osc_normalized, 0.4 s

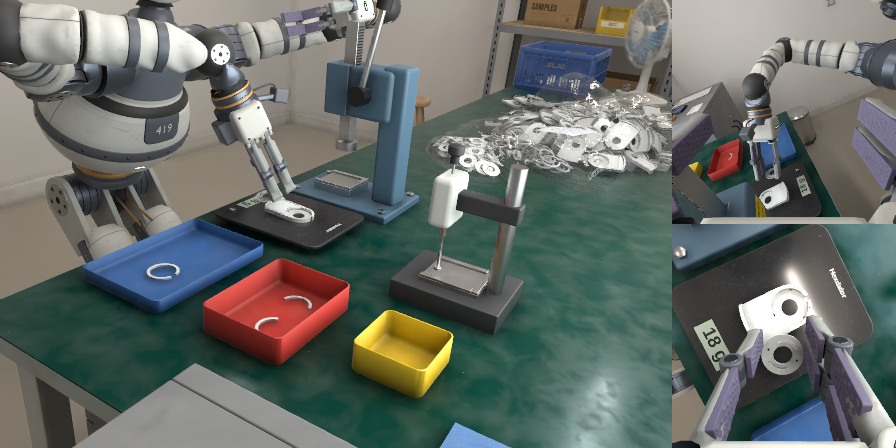R 457 -102 84, 26 34 -91, 89 -46 8, 39. L 368 103 332, -19 -98 -8, -92 20 -32, 120. Camera 1017 -837 424, -46 79 -41, 84 53 7

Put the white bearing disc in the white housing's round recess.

[0.022, 0.024, -0.010, 0.007, 0.002, 0.004, 0.36, 0.000, 0.000, 0.000, 0.000, 0.000, 0.000, -1.00]
